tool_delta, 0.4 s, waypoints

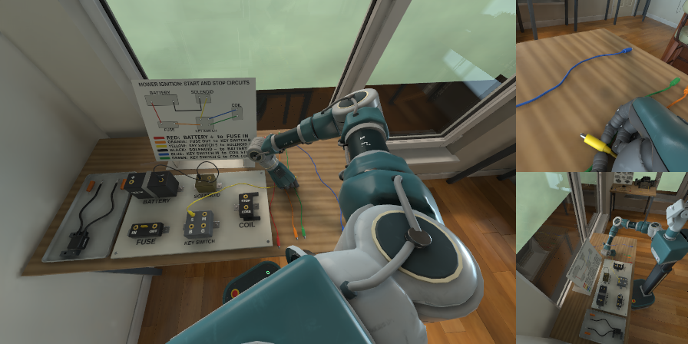R 142 650 373, 36 90 25, 57 0 -82, 3, tips 18 34 105, 18 61 108, 6 43 74, -10 40 66, -21 39 60. Base. Head -29 57. Camera 646, 0 84 54, 100 0 0

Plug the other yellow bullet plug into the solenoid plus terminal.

R503500502500500500506t499494504i500501500m500500500r500500500l500500500 B500500500 E501500
